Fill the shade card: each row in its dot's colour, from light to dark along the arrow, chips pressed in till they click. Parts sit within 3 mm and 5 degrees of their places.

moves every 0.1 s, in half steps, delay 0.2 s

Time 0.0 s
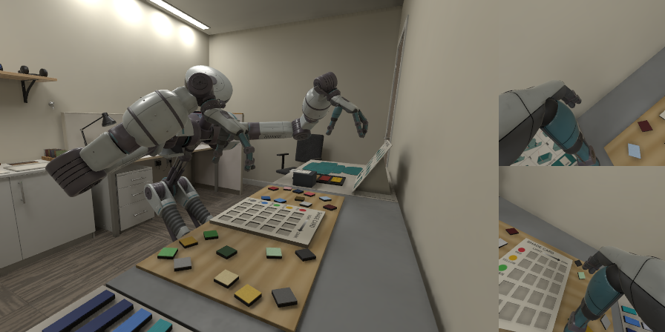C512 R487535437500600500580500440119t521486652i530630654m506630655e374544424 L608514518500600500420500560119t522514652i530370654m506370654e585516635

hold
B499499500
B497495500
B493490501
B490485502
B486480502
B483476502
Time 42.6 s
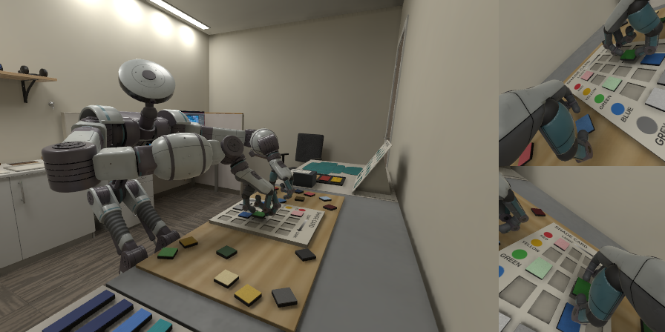C512 R511584447500600500589500455020t525530633i525585635m508556579e385536404 L537586501500600500439500579026t524474634i525409635m509446593e509533637

R497516501 L502520501
R498512499 L500518500
R500510500 L500512500
R500510500 L500506500
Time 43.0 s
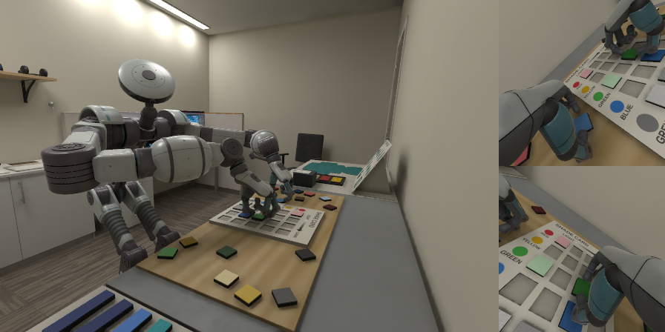C512 R511587447500600500589500455020t525530633i525585635m508556579e384537404 L537589501499600500439499579026t524474634i525409635m509446593e509535637

hold
L501502498
L501502498
hold
Rt500504499i501495499 Lt500498500i500502500
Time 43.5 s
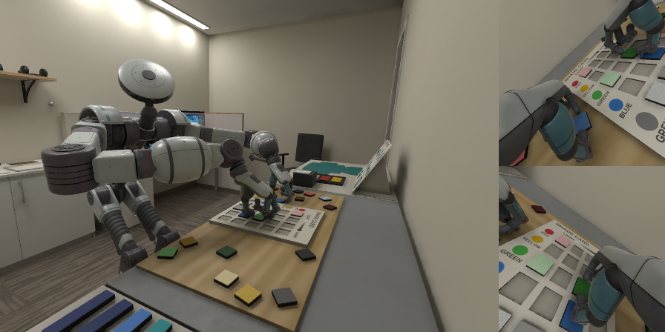C512 R511587447500600500589500455020t525530633i525585635m508556579e384537404 L537590501500600500439500579026t524474634i525409635m509446593e509535637

Rt500501500i500498500 Lt501495499i501505500
R500504500t500499500i500501500 Lt500491499i501508500
R500502500 Lt500493500i500505500
R500498500t500498500 Lt500503500i499500500
R500486500501500503500i500502500 Lt501501499i501502499m500500499
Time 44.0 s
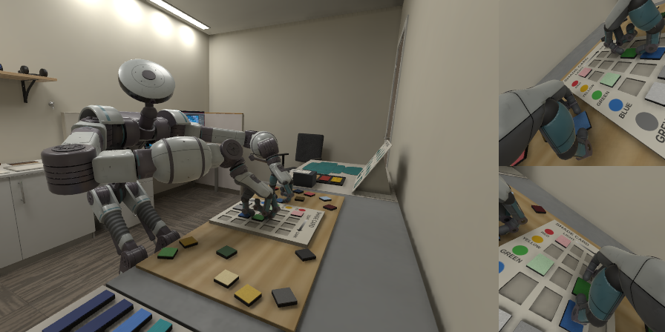C512 R511587447500600500589500455020t525530633i525585635m508556579e384537404 L537590501500600500439500579018t524469633i525414635m509446593e509535637

R497474501501500506500t500496500i499504500 Lt501499498i501504498m500500496
R475476506505500510500i499505500m500499506 Lt500499499i500503499
R454490509507500512500m500498509 Lt500497499i500504499m500500496
R462514507505500508500m500498509 Lt500496499m500500496
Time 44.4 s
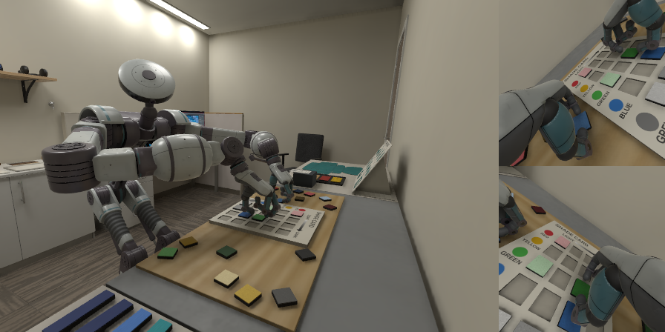C512 R511585447498600501589502455024t525528633i525587635m508556579e385536404 L537590501500600500439500579019t524470633i526415635m509446591e509535637

R485532502m500500507 Li501505499m500500496
R499540502501500503500m500500505 Lt500495498i501507498m500500496
R502538501 L502500501m500500496
R498536503 L502486501e501488503
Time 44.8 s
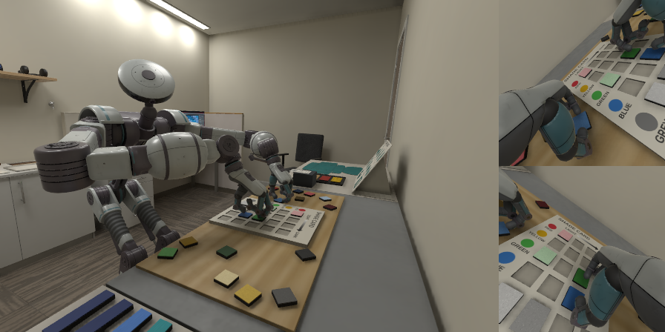C512 R504586449493600504589507455026t525526633i525590634m508554589e382536403 L537590501500600500439500579019t525470633i525415635m509446586e509535637

R496526502i499503504 L501472498m500500497e502482501
R496496502i499504505 L496466491500496500500e503486495
R498466499i499504505 L487470480500492500500m500499498e507488481
R495460478i499503504 L476474471500488500500
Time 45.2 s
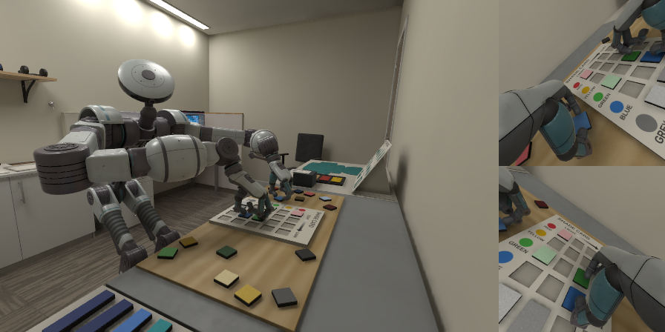C512 R504587449495600503589506454025t525526633i525589632m508554592e381536403 L536586501500600500438500579019t525470633i525415635m509446581e509533637

R491470451500502500500i500499500 L467478462500486500500
R485486424498504499500i500498498 L462490459500486500500
R482496406499506497500 L461496456501486498500
R480502393499506497500 L461502456501486498500
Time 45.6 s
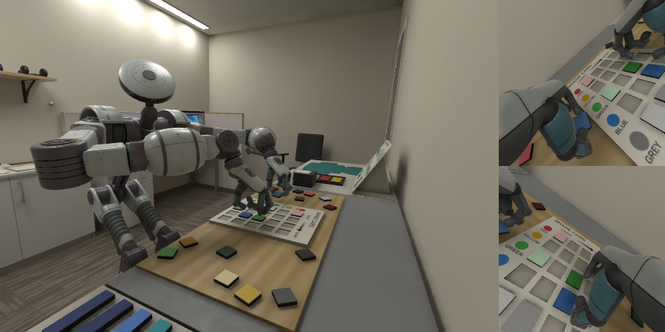C512 R503581442493600503588507454027t525526633i524592637m508554592e377533400 L531581495500600499432500573019t525470633i525415635m509445580e512532629

R478502389499504497500e442492482 L460500455500488500500e512498444
R478500389498504496500 L460500455500488500500e510496443
R477498388498504496500 L460500458500486500500e508500439
R477502388497504498500 L460500458502486501500e507504440
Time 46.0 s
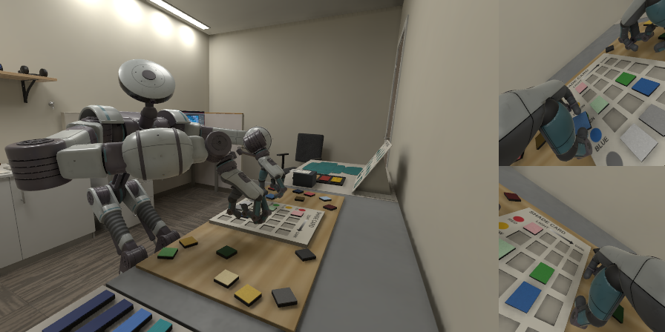C512 R499581420495600503587506451026t525526633i525591635m508554592e366532397 L523581486500600499425500566019t525470633i525415635m509445580e514532618

R478500386497506498500 L461500456502486501500e506502435
R478500389498506496500 L461500456501486498500e504502434
R478500389 L461502456501486498500e503502436
R479500392498504496500 L461500456500486500500e501500435
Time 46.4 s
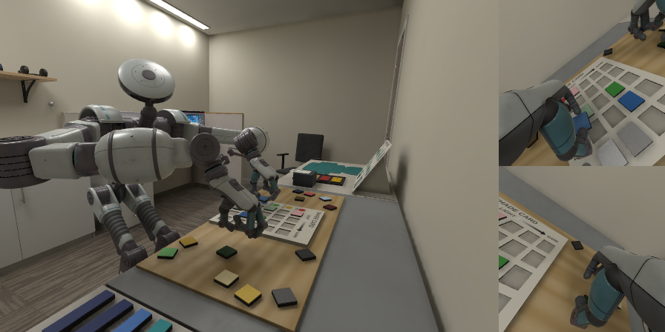C512 R494581396497600502585504448026t525526633i525591635m508554592e357532395 L515581477499600500418500558019t525470633i525415635m509445580e515533605

R480504397498506496500 L464502460500486500500
R484512417498504496500 L471506467500488500500
R488520438497504498500 L477512476500490500500
R494522465 L487516487500494500500
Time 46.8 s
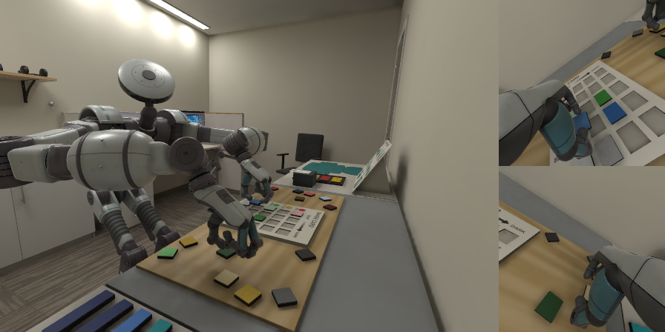C512 R490581374499600501583502445026t525526633i525591635m508554592e352532394 L507581468500600500413500549019t525470633i525415635m509445580e515534593

R497520486 L496518495
R499512497
hold
hold
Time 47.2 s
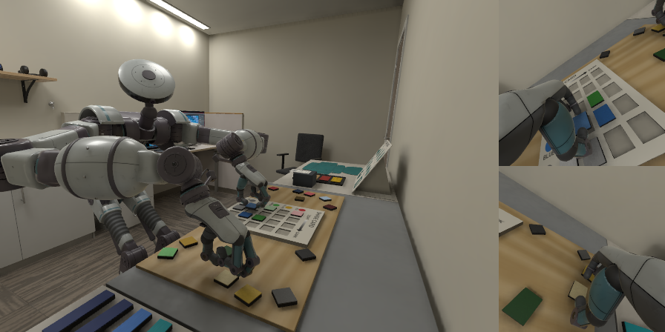C512 R488585368500600500583500444026t525526633i525591635m508554592e352534394 L505585466500600500411500546019t525470633i525415635m509445580e515536590

hold
R501508503 L499508502500498500500
R502516501 L499516502
R502520501 L499518502
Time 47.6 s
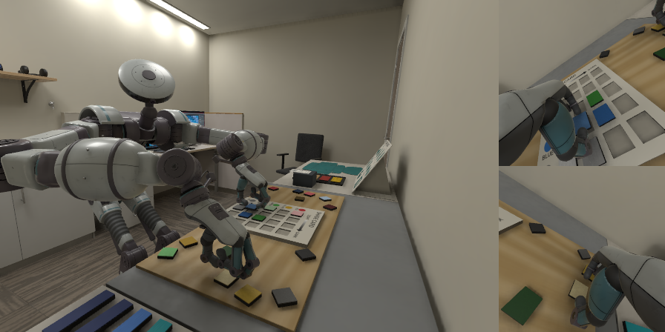C512 R488586368500600500583500444026t525526633i525591635m508554592e351534394 L505585466500600500411500545019t525470633i525415635m509445580e515536590

R500516500 L500512500
R500512500 L500510500
R500508500 L500508500
hold
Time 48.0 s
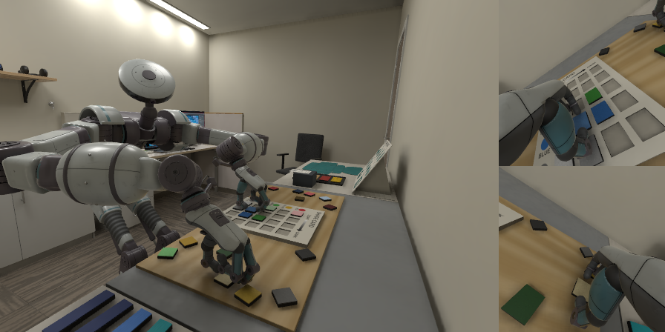C512 R488589368500600500583500444026t525526633i525591635m508554592e352535394 L505588466500600500411500545019t525470633i525415635m509445580e514538590

hold
L500506500
hold
Rt499502500i500498500 Lt499497499i501505498m500499499
Rt500505500i501495500 Lt500499500i500502500m500500499
Rt500508500i501492500 L500504500t500501500i500499500m500501500
Rt500509500i501495500 L500502500m500501501
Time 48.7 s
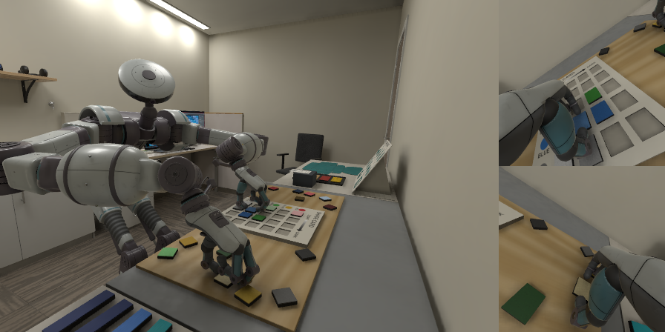C512 R489590368500600500583500444026t524526633i525590635m508554592e352536394 L504588466500600500411500545019t525469633i525415635m509444579e514538590

Rt500501500i499500500 L500498500t500502500i500499500e501490498
Rt500499499i500498499 L502484501502500501500i500498500
Rt501500498i501495498m500500497 L498474503504500505500t500504500i499496500m500500501
Rt501501498m500500496 L481478519505500510500i499496500m500501506
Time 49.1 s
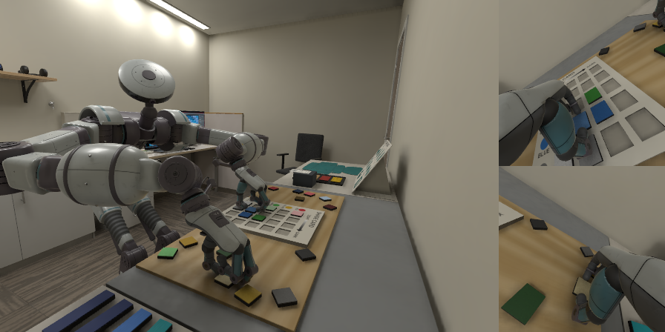C512 R489590368500600500583500444019t524531634i525586635m508554592e352536394 L504587466500600500411500545020t524471633i525414635m509445580e515536590

Rt500502499i500497499m500500496 L466490531506500513500m500501508
Rt500504499i501495499m500500496 L474512526m500501509
Rt500505499m500500496 L489534510m500499507e498512506
Ri501494498m500500496 L497542501502500501500
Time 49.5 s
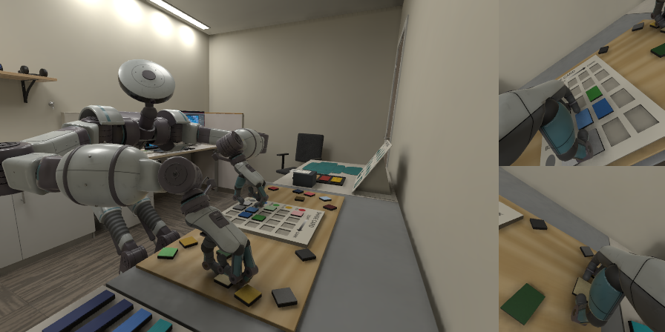C512 R489590368500600500583500444019t525530633i525585635m508554588e352536394 L500584470493600503411492545025t524474633i525410635m509446587e515536592

R501498498t500505498i501493498m500500496 L500536500
R501488498 L497534501m500500501
R503474502m500500496 L496526500i499496504
R513466517500498500500 L496494500i499496505
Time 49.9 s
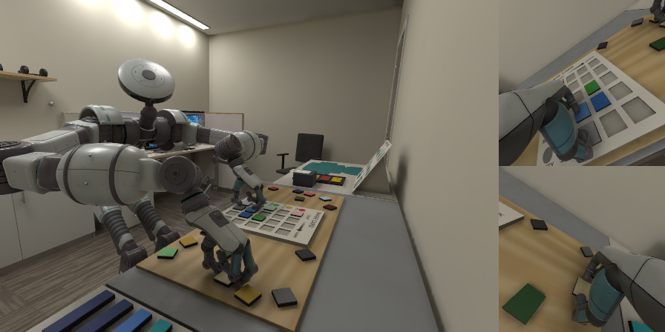C512 R488589368500600500583500444019t525530634i526584635m509554583e352535394 L500588471494600502411493545025t524474633i525412632m509445592e515537592

R521468537 L498464503i499496506e502478497
R533474564500496500500m500502499 L508460517503506502500i499496504e504472519
R541478588 L518470540500510500500i500501499e504478550
R549488602500496500500 L529488566500510500500e502492579
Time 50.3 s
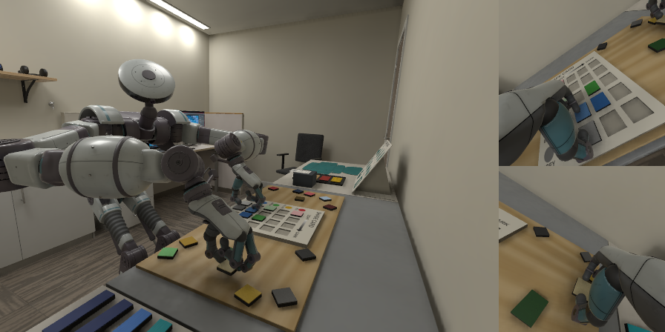C512 R490583372500600500583500445019t525530634i526584635m509554580e353533394 L499585471493600503411492545026t524474633i524408636m509446593e515536592

R551496606 L538494581498510499500e498494600
R551502606502496501500 L543500589498512499500e492494613
R551500606502496501500 L542500591498512499500e485496616
R551498606500496500500 L543498593498512499500e479496619
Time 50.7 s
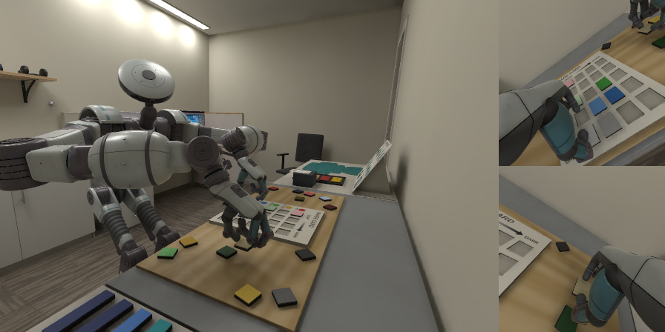C512 R501581394500600500585500447020t525530634i526584635m509556579e365533397 L506581485495600503415494552026t524474633i525409636m509446593e515533613

R551500606 L541500595498512499500e473492618
R551500606500496500500 L543502596498512499500
R551500606 L544502594498512499500
R549502605500496500500 L543500593498512499500
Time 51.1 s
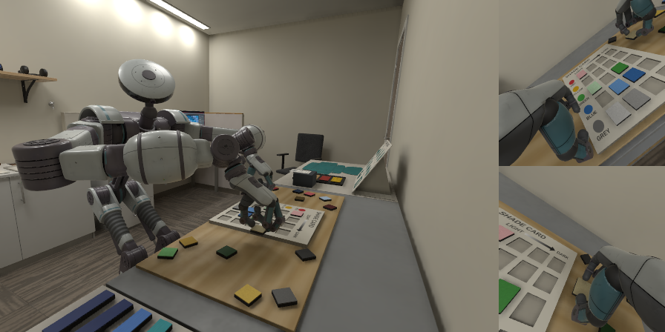C512 R510581414500600500586500449020t525530634i526584635m509556579e375533400 L514581502496600503419495559026t524474633i525409636m509446593e511532632

R549500605500496500500 L543498593498512499500e451488606
R551500606500496500500 L541500595498512499500e447482602
R551500606500496500500 L541502595498512499500e444482595
R549502602 L541502592498512499500e444488585
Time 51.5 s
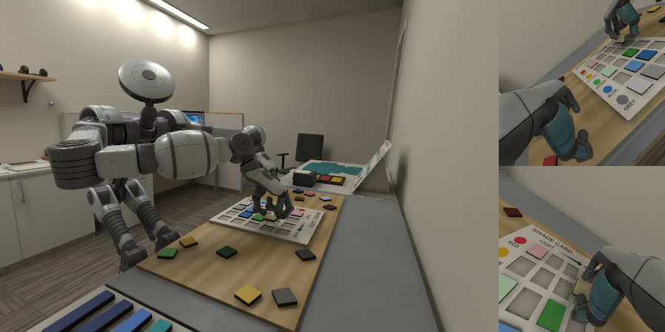C512 R521581436500600500587500451020t525530634i526584635m509556579e390534406 L523581522498600502425497566026t524474633i525409636m509446593e502530655

R546500596500496500500 L541502585498510499500e445486579
R539506580 L533510571498510499500
R529514559 L525520554499510497500
R516518531500498500500 L512522529
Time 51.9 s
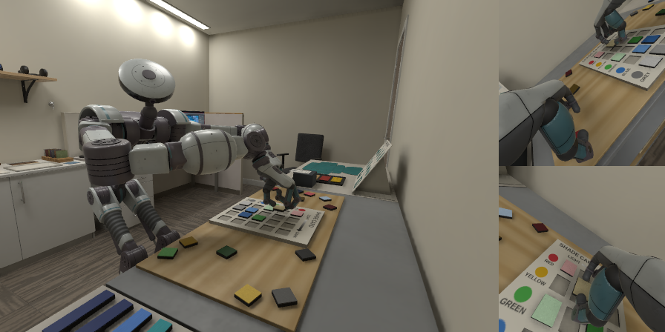C512 R532581460500600500589500454020t525530634i526584636m509556579e408534417 L532582543499600501431499573026t524474633i525409636m509446593e488526676

R505518510 L505520510
R500512500 L500512500500500500500
R498504499501500498500
hold
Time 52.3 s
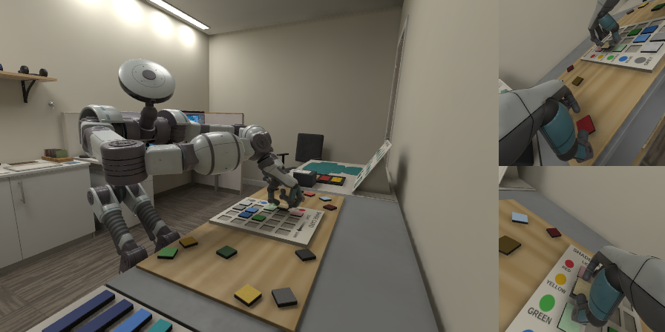C512 R535584465500600500589500454020t525530634i526584636m509556579e411535420 L535585549500600500434500575026t524474633i525409636m509446593e486527679

hold
R500506500 L502508501
R501512498500502500500 L503516502
R501514498 L502520501
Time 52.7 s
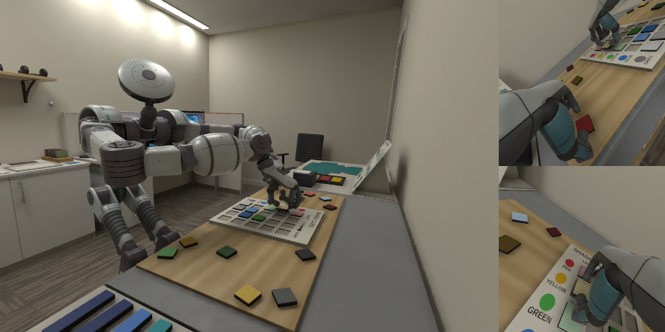C512 R535584465500600500589500454020t525530634i526584636m509556579e410536420 L535586548500600500434500575026t524474633i525409636m509446593e485527679

R500510500 L500518500
R500508500 L500514500
R500508500 L500508500
R500506500
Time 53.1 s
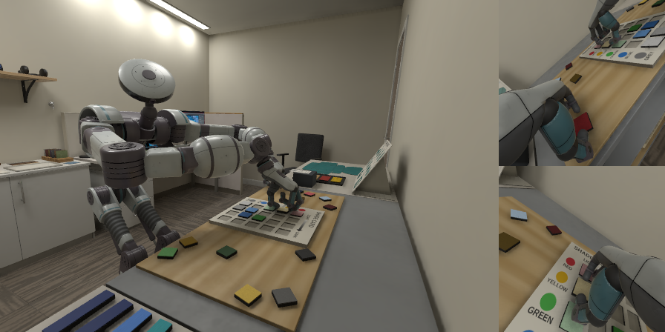C512 R535587465500600500589500454020t525530634i526584636m509556579e410537420 L535589549500600500434500575026t524474633i525409636m509446593e485527679

hold
hold
R500504500t500503499i500497499 Lt500497501i501504500
R500502500t500501500i500499500 Lt500493501i501507500
R500500500t500499500i500501500 Lt500490500
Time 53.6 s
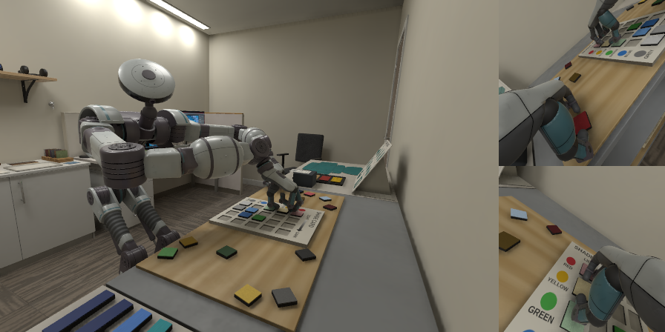C512 R535587465501600500589500454020t525530634i526584635m509556579e410537420 L535590549500600500434500575025t524473633i525410636m509446593e486528679

R500496500 Li501505500
R501484498501500503500t500498500i500502500 Lt500503499i500502499
R497474501503500507500t500497500i500504500m500499503 Lt500502498i500504498m500500498
R475476506505500510500t500496500i499505500m500499507 Lt500500498i500504498m500501496
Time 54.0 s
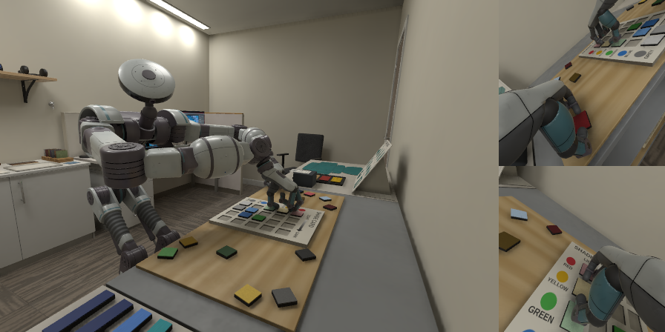C512 R535586465500600500589500454021t525529634i526585636m509556579e411537420 L535590549500600500434500575018t524469634i526414636m509446593e485528679

R453492510507500512500m500500507
R461516506505500508500m500500508 Lt501496499i501504499m500500496
R485534502m500499506 Lt501496499m500500496
R499540502501500503500m500499505 Lt500495499i501506499m500500496
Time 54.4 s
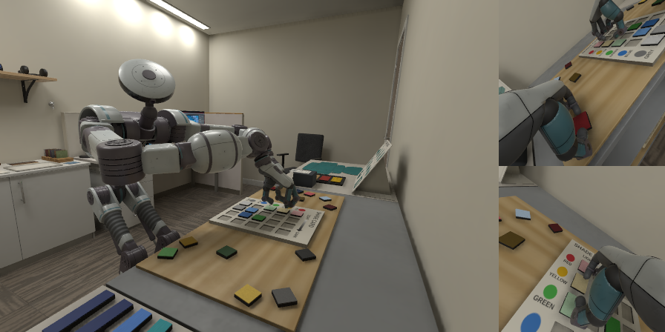C512 R528584467494600504588507454027t525525634i525590636m509555587e408535418 L535590549500600500434500575019t524470633i525416635m509446588e486528679

R501536503 L502502501m500500496
R498534503m500500502
R498526503i499503503 L503500499t500494498i501506498m500500496
R498496503i499504504 L503488499
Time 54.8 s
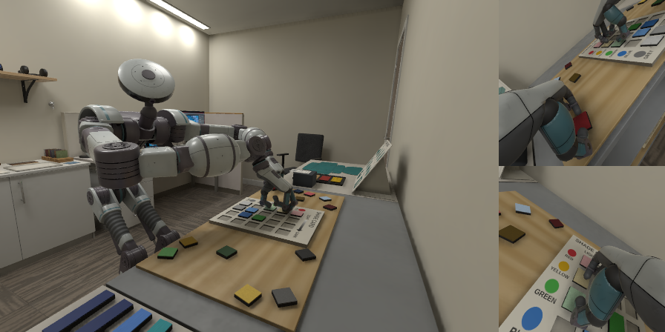C512 R528587466495600504588506453026t525525634i525589632m508554592e408537418 L535590549500600500434500575018t525470634i526416636m509446583e486528679

R497464501501500506500i499504505 L503474495
R484458485500510504500 L501464479500496500500m500498498
R464470467499522502500i500499500 L498462458500494500500
R440492445499528502500i500498499 L497470430500492500500
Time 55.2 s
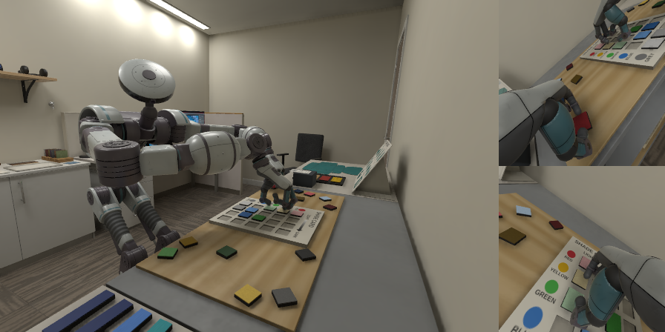C512 R527582466493600504587508451028t525525634i524593637m508554593e407534417 L535586547500600500433500574019t525470634i526416636m509446580e486527678

R427498432498530499500i500498498 L500482407500492500500e559506419
R419500422497532501500 L501492394500490500500
R416500420497532501500 L499496390500490500500
R413500421497532501500 L497500389500490500500
